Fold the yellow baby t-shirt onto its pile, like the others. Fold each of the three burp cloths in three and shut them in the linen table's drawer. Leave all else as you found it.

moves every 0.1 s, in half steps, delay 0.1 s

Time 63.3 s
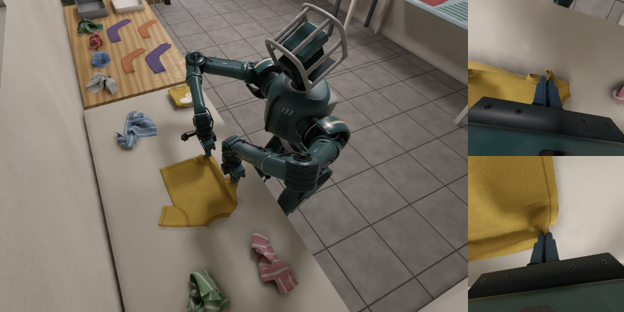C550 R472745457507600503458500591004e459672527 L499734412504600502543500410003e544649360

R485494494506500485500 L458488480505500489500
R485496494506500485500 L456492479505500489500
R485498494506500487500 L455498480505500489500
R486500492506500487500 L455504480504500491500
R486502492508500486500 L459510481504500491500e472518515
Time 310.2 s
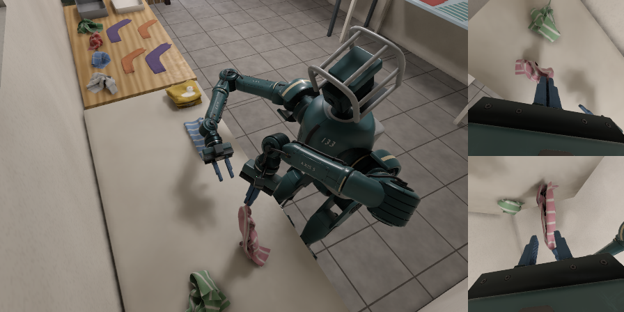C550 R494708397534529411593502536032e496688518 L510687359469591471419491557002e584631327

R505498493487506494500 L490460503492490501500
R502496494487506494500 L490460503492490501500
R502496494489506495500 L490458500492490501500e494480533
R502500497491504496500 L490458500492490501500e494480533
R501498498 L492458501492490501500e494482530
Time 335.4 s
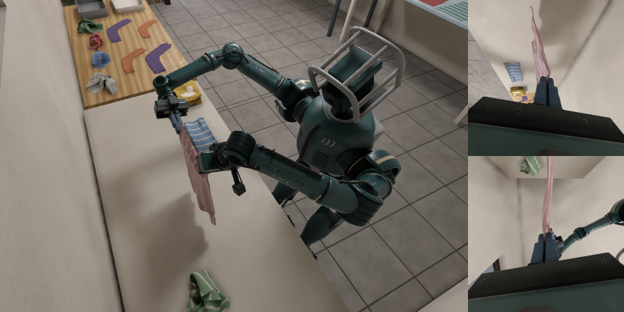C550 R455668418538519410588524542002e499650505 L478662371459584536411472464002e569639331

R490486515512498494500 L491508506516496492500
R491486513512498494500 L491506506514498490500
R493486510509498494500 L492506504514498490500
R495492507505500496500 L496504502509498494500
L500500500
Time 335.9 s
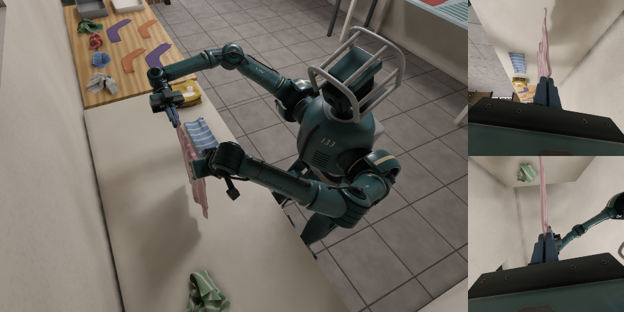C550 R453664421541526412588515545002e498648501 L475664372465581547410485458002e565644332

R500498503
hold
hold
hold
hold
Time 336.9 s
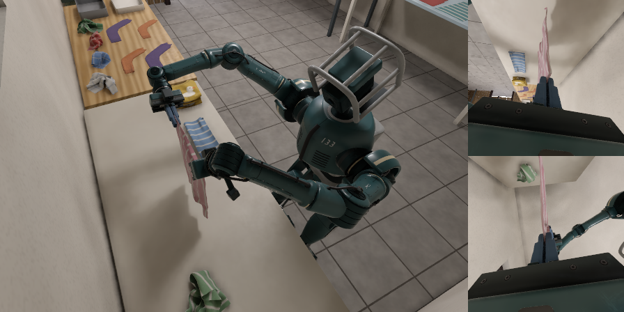C550 R453664421541526412588515545002e498648501 L476664373465581547410486458002e564644332

hold
hold
hold
hold
R501500498492510497500 L500504497
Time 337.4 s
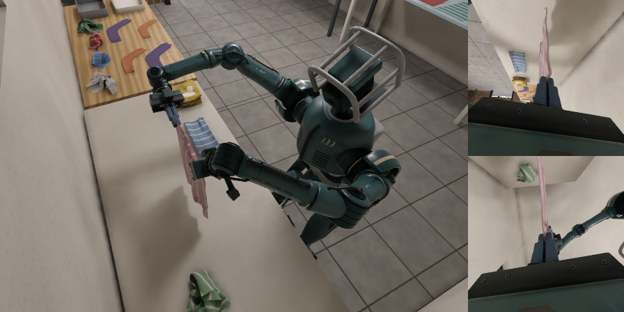C550 R453664421541526412588514545002e498648501 L476664373465581547410485458002e564644332

R501500496483520496500 L497508498500498497500
R501500496481524496500
R499500494481524496500 L498502499498500499500
R501500496481524496500
R501500496481526496500 L498500499
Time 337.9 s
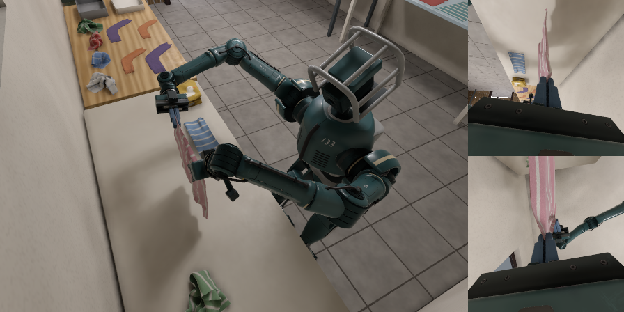C550 R453664420524511404595516526002e502649511 L475665372465581547410486458002e564644332

R500500497481526496500e512536552 L497500500
R498500496481524496500
R498500496481524496500 L497502500
R499500494481524496500
R498500499487526498500 L498500499
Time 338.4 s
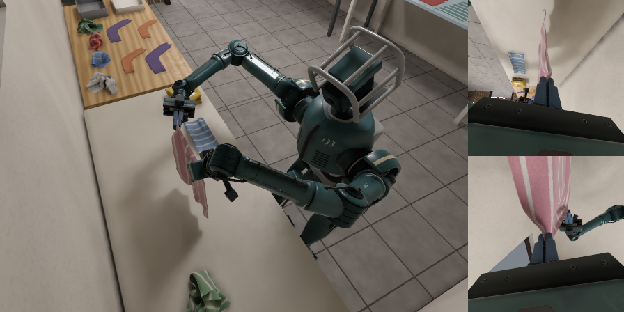C550 R452664418501493400599515500002e505657524 L474665372466582546410486458002e563644332

R497500500494528498500 L497500498
R498500499502528497500
R498500499508528496500 L498500499
R498500499510530497500 L498500499
R496500499510530497500 L498502499
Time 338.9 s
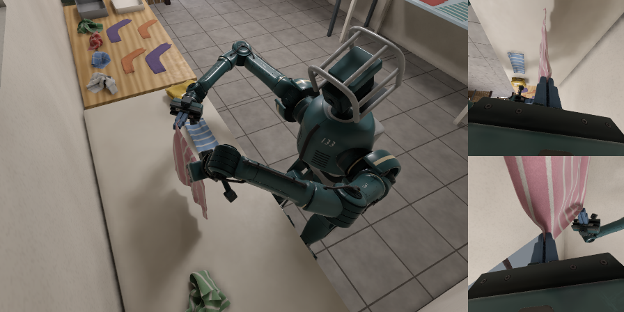C550 R452664418475492403596513475002e509663531 L474665372465582546410486458002e563644333

R496502499511530495500 L497502498
R497502498512528496500
R498502499513528495500 L498500499
R496500499512528494500 L497500498
R496500499516522492500
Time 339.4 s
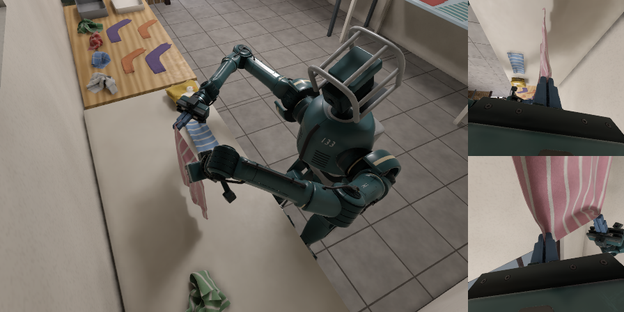C550 R451664418451504413586513451002e510668534 L473665371465582546410486458002e562645333

R494500498520516485500 L496502499
R496498499523514482500
R496502499524512483500 L497500498
R497502498524512483500 L497500498
R497502498523512485500 L496502499
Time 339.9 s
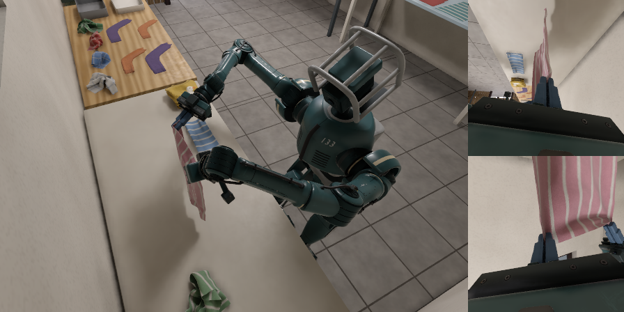C550 R450665417441528424581513442002e509659530 L472665371465582546410486458002e561645334

R497500498519502487500
R496500499518490488500 L498500499
R497500500516480492500 L497500498
R497500500512474494500
R497502500512472494500
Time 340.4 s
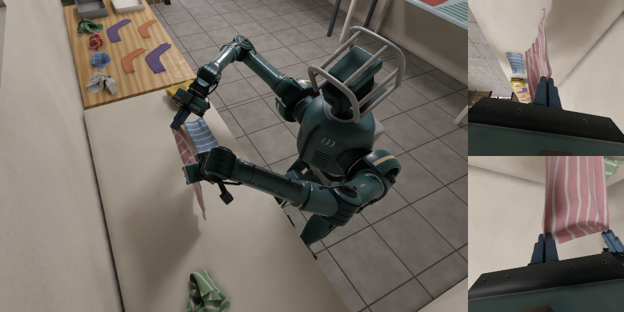C550 R450665417450547427585513450002e508653524 L471666370465582546410486458002e561645334

R497502500512472494500 L497500500
R498502499512472494500 L497500498
R498502499513472495500
R497502498513470495500 L498500499
R497500498511470495500 L498502499
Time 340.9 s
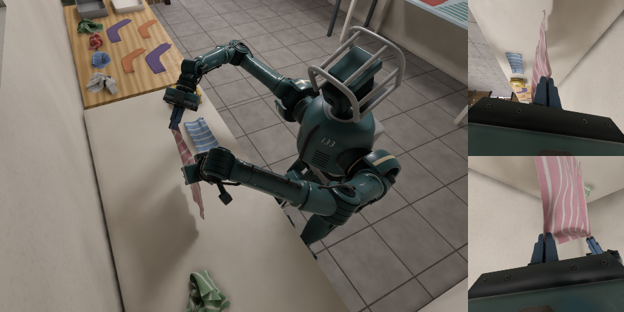C550 R449665417473558423596512476002e504655520 L471666370465582546410486458002e560646335

R497500498502472497500 L497502498
R496502499494472498500 L495502497
R493504500490470497500 L494502498
R493502500488470499500 L494502498
R491502499488470499500 L492502497
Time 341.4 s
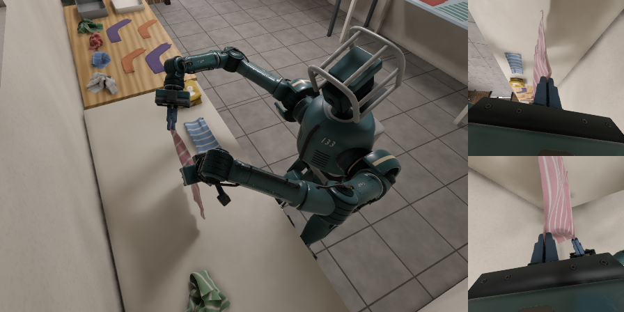C550 R448665417497556417600509503002e498659514 L470666370465582546410486458002e559646335

R491502499490470500500 L492502497
R490504500491472499500 L491502496
R490504500490472497500 L492502494
R487504501488470499500 L492502494
R486504500488470499500 L491504496
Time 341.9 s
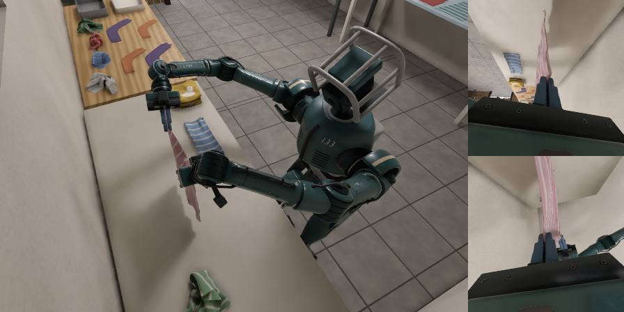C550 R445666416521547415595510529002e493664505 L468667369465581547410486458002e557647337

R486504500491472499500 L489504495
R487504501491474499500 L490504493
R493502503493484500500
hold
R498498503500500500500 L500498500
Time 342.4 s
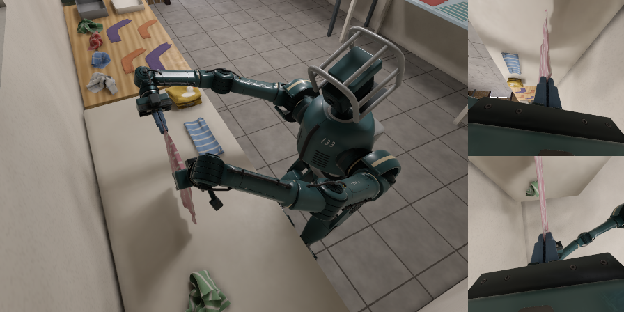C550 R442667416539540417587513548002e489666486 L465668368465581547410486458002e555648340

hold
hold
hold
R500500503
hold
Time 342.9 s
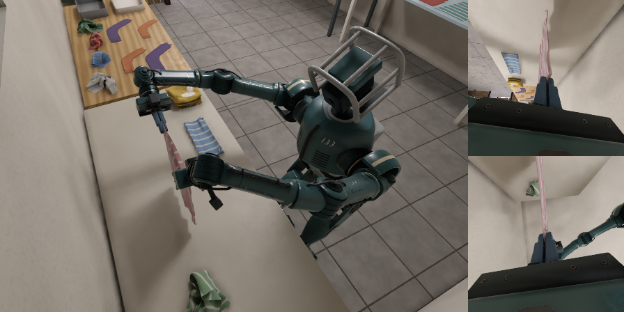C550 R442667416539540417587513548002e489666485 L465667368465581547410486458002e555648340

L501500498
hold
hold
hold
hold
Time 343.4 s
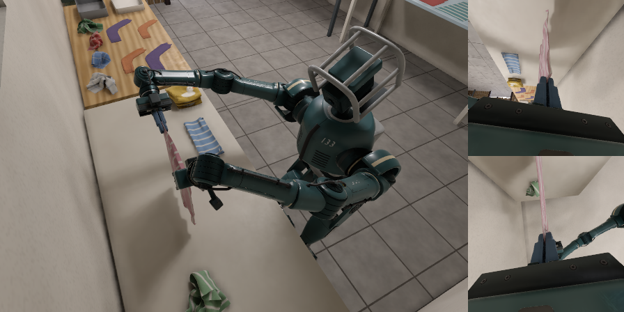C550 R442667416539540417587513547002e489666485 L465667368465581547410486458002e555648340

hold
hold
hold
hold
hold
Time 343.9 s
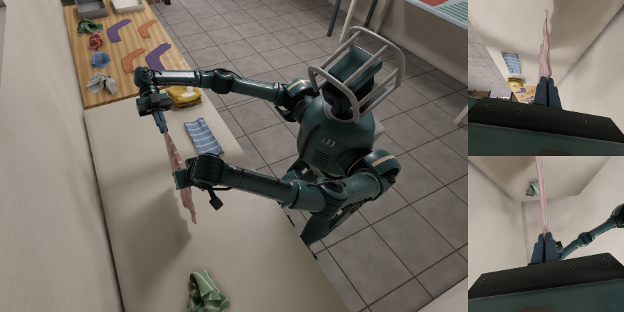C550 R442667416539540417587513547002e489666485 L465667368465581547410486458002e555648340

hold
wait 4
R500508503 L501508498e509496494
R502518504497500500500 L504518498499500502500e513498482
R503522507496500499500 L507522497500500503500e516504474
R503522507496498499500 L508524499
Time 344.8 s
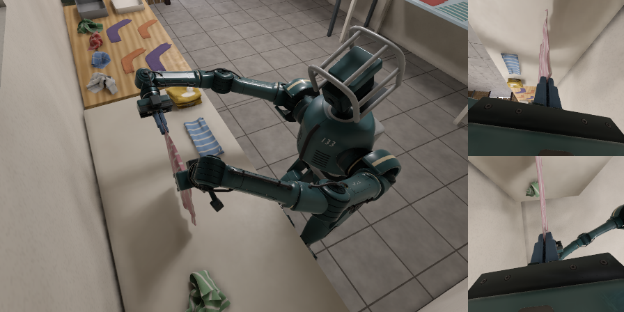C550 R443669417539539417587513547002e489667488 L466670368465581547411485458002e556648338

R504524505497498500500 L510522497499500502500
R506524509494500501500 L510522497499500502500
R509522511494500501500 L513522499500500503500
R509518511494500501500 L514520500
R512514511 L516516502498498503500
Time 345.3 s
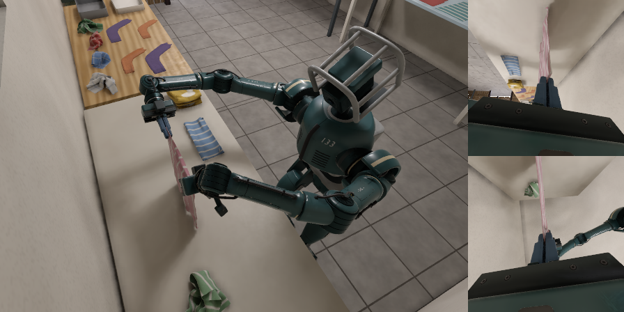C550 R445675418540536416586516548002e489672495 L468676368463580548411483458002e560650331

R515514513 L519514504
R520510517499500502500e510502541 L524510507
R523510519 L529510508497500500500
R526508518498500503500 L532510510496500502500
R529510521 L535510510e530492482
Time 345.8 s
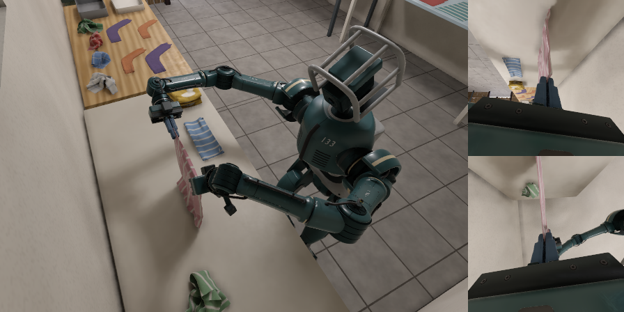C550 R451678421540535415586517548002e491675504 L474679371461579547411481458002e566650325

R529510521499498502500 L535510510499500502500e532490483
R529510521 L534510511
R528512520500500503500 L532512510497500500500
R528514520 L533516509496498499500
R528516520502500501500 L532518510
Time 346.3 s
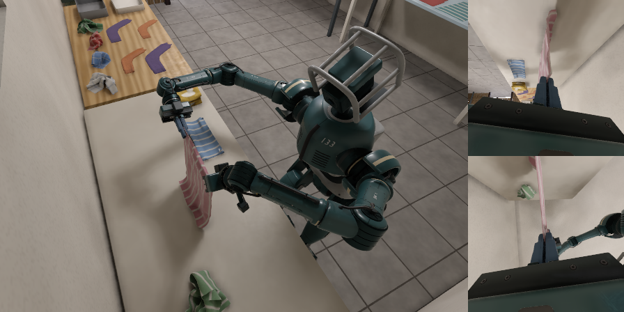C550 R459681425540535415585520548002e495677515 L482682375459579546412479458002e573649321

R528518520 L532518510497500498500
R528518520503500500500 L532520510497500498500
R529520521 L533520509497498498500
R529520521502500501500 L535522510e522490493
R528520520 L534522511497500498500
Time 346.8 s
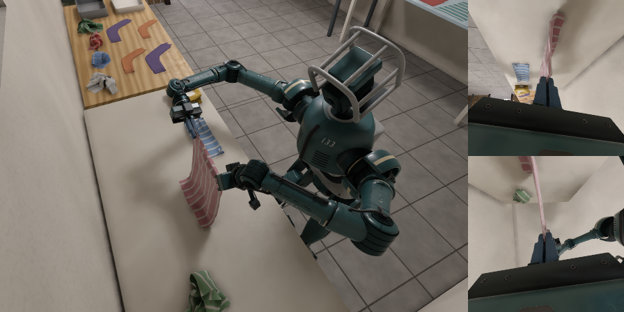C550 R467686428540536416585519549002e500680523 L490687379459580545412479458002e578649318

R528522520503500502500 L534522511
R528524520e522498528 L532524510497498498500
R528522520 L532524510497498498500
R528522520503502500500 L532524510496500495500
R528524520 L532524510496500495500
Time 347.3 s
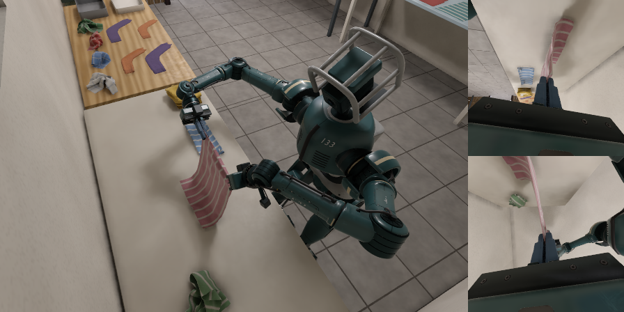C550 R476692432540538416585519549002e505681531 L499693383460581544412479458002e582648316

R526524518504502498500 L532526510496498495500e511490498
R526524518 L533526509496498495500e511490498
R526526518504502498500 L530526509496500495500e508494499
R526526518504502498500 L530526509497500493500e508496499
R526526518504502498500 L530526509
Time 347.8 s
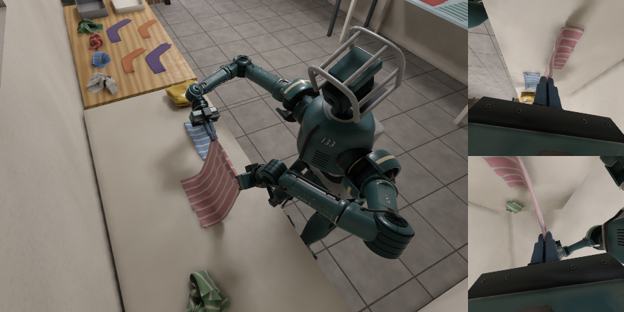C550 R483699436539539417586516548002e511682537 L506700386463582543411482458002e584647315

R526526518 L530528509499498494500
R524526517504500498500 L530528509497498493500
R523526519504502498500 L529528508
R522526518504502498500 L529526508496500495500
R523526516504502498500 L529526508497500493500
